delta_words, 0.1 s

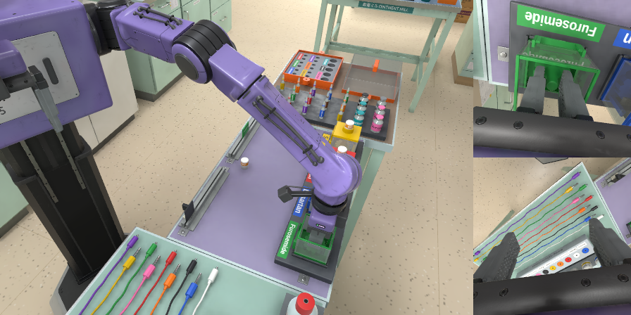R -315 294 368, 0 100 0, 76 0 65, 94. L 183 643 430, -1 100 0, 38 0 92, 22. Base. Camera 704, 0 68 74, 100 0 0

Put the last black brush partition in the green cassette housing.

R right 0 L left 1 up 25
